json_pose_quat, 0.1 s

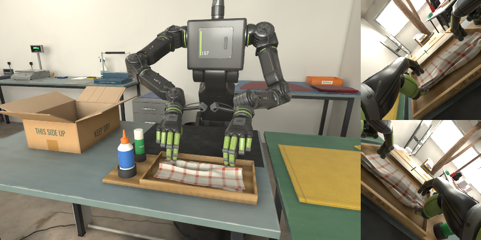R 643 -66 44, 34 -1 -94, 93 17 34, 40, tips 15 19 125, 23 74 125, 6 75 125, -10 40 64, -21 39 59. L 644 116 47, 35 -1 -94, -93 16 -35, 39, tips 15 -20 124, 24 -74 125, 7 -75 125, -10 -40 65, -22 -39 59. Base. Camera 1274 119 373, -92 -23 -31, -24 97 -1
{"right": {"position": [0.643, -0.066, 0.044], "rotation": [0.135, 0.635, 0.752, 0.110], "gripper": 0.040, "thumb": [0.015, 0.019, 0.125], "index": [0.023, 0.074, 0.125], "middle": [0.006, 0.075, 0.125], "ring": [-0.010, 0.040, 0.064], "little": [-0.021, 0.039, 0.059]}, "left": {"position": [0.644, 0.116, 0.047], "rotation": [0.132, -0.639, 0.748, -0.118], "gripper": 0.039, "thumb": [0.015, -0.020, 0.124], "index": [0.024, -0.074, 0.125], "middle": [0.007, -0.075, 0.125], "ring": [-0.010, -0.040, 0.065], "little": [-0.022, -0.039, 0.059]}, "base": [0.000, 0.000, 0.000]}

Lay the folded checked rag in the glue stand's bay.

{"right": {"position": [0.638, -0.066, 0.045], "rotation": [0.113, 0.638, 0.756, 0.091], "gripper": 0.041, "ring": [-0.010, 0.040, 0.065], "little": [-0.021, 0.040, 0.059]}, "left": {"position": [0.639, 0.115, 0.049], "rotation": [0.111, -0.642, 0.752, -0.097], "gripper": 0.041, "thumb": [0.015, -0.019, 0.124], "index": [0.023, -0.074, 0.125], "middle": [0.006, -0.075, 0.125], "little": [-0.021, -0.039, 0.059]}}
